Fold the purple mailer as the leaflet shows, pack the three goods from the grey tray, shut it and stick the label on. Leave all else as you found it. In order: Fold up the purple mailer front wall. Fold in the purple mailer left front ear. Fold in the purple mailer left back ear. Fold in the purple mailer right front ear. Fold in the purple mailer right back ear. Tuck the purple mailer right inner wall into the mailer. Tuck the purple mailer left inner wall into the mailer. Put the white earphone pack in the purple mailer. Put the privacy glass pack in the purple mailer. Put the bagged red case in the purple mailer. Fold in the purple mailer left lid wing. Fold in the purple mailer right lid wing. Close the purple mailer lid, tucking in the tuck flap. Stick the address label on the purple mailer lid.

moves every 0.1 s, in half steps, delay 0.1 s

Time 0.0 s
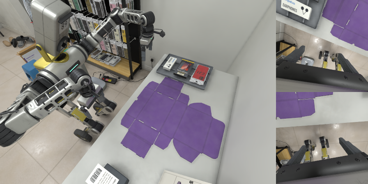C551 R440643342500600500461500408110e386599295 L508628431500600500461500408110e463589484

hold
R500496500 L500494500
R500482500e500482500 L500482500e500482500
R500466500e500464500 L500466500e500464500
R500452500e500454500 L500454500e500456500
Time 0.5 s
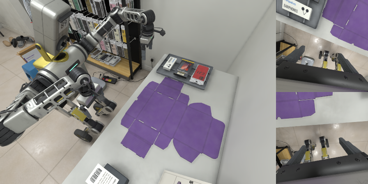C551 R440640342500600500461500408110e386598295 L509625431500600500461500408110e463587484

R500448500e501454502 L500448500e500454497
R500450500e501456502 L500452500e499454498
R500456500e500458500 L499456498e500458500
R500460500e500458500 L500460500e500460500
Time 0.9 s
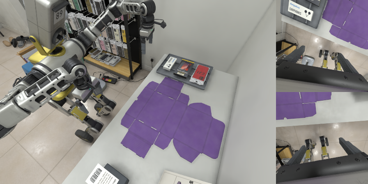C551 R440629342500600500461500408110e386588295 L508615431500600500461500408110e462577484

R500466500e500460500 L500464500e501460502
R500476500e500468497 L500476500e501466504
hold
hold
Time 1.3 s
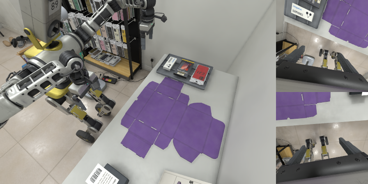C551 R440623342500600500461500408110e386579295 L508608431500600500461500408110e463569484

hold
hold
hold
hold
R503500500500498497500
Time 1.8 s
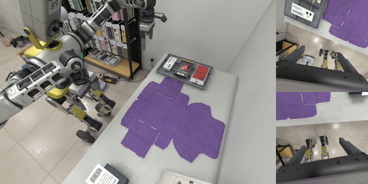C551 R440623342500600500461500408110e386579295 L508609431500600500461500408110e463569484

R510502500501494494500
R518504502501492492500
R527504503502488486500
R536504502501482480500e497502500
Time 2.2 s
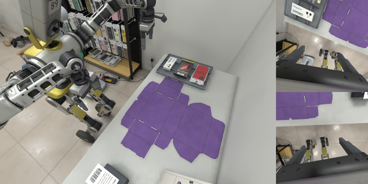C551 R442623342504600501465502406110e386580294 L508609431500600500461500408110e463569484

R543504502500476476500e496502498
R551500503499472471500e498506497
R558498503499468467500e497508495
R564494504496464463500e497510495
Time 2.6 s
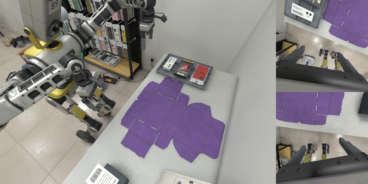C551 R451624342521598503482507402110e386581294 L508608431500600500461500408110e463569484

R569488505491460460500e495510493
R572482505487456453500e497512495
R573474507480450448500e494516492
R571466511475446444500e494516492
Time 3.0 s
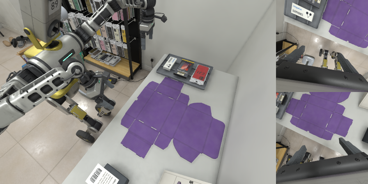C551 R468621343551586508518498402110e385584293 L508609431500600500461500408110e463569484

R569456515468444441500e494516492
R563446519462442439500e495516493
R556438527455440433500e493516493
R543434533449440428500
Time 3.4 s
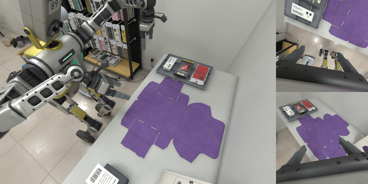C551 R481613346575564516546466418110e384586291 L508609431500600500461500408110e463569484

R528432539443440426500
R511430546437442422500
R495434555432444418500
R477440561427444414500
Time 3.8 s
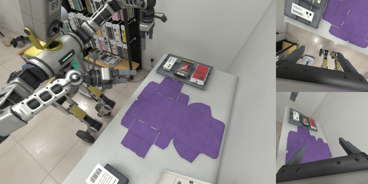C551 R487598355590528534539415466110e383590290 L508608431500600500461500408110e463569484

R460450565425446411500
R444462569427448407500
R430476571431448406500
R427490566436448413500
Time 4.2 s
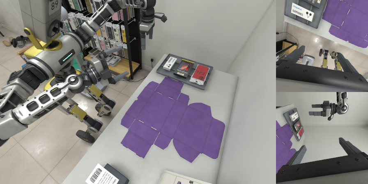C551 R479587369578498563477406524110e381593289 L508608431500600500461500408110e463569484

R436504558444450427500
R449522549451452444500
R461540535452456460500e527494510
R472556522450460471500e530496511
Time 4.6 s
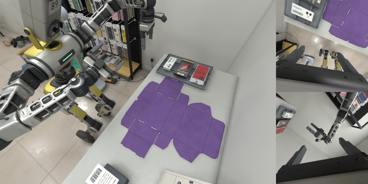C551 R466588381546496589423449538110e383594289 L508608431500600500461500408110e463569484

R483570507447464481500e531494512
R490580493444470486500e529492514
R495586476441474493500e526492513
R502588462439480497500e529490516
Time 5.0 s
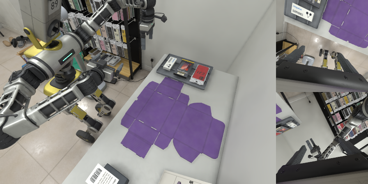C551 R461603383522527594407477529110e389594292 L508609431500600500461500408110e463569484

R510586449439484497500e525492514
R515578438438490499500e526492516
R518570428441494503500e522492514
R521558422443498503500e520488515
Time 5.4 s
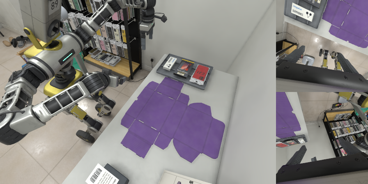C551 R463621373512566575403490524110e395592295 L508609431500600500461500408110e463569484

R521548419446502504500e519492513
R518538418449506504500e519494513
R518528421452508505500e516492513
R516520425456508504500e516494513
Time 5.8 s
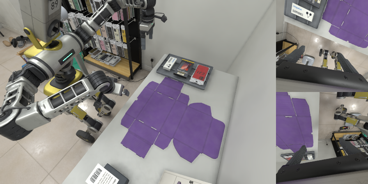C551 R467632355509590543404497527110e399591297 L508608431500600500461500408110e463569484

R513512432462510505500e515496511
R511506439466510504500e511496509
R509502447471508504500e511496509
R506500457475508503500e506498505
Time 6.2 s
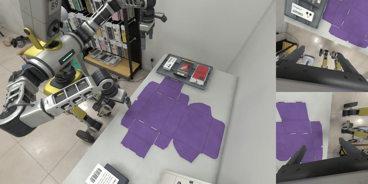C551 R470635340508599514406503534110e402590299 L508608431500600500461500408110e463569484

R505498465481508501500e506496505
R504498475486506500500e505500504
R501498484491502501500
R500500493
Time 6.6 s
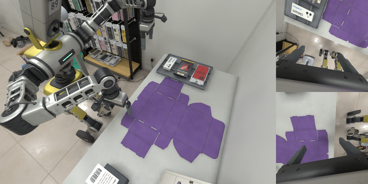C551 R471635332507600498408507538110e403590301 L508608431500600500461500408110e463569484

hold
hold
hold
B501500503
B504500511
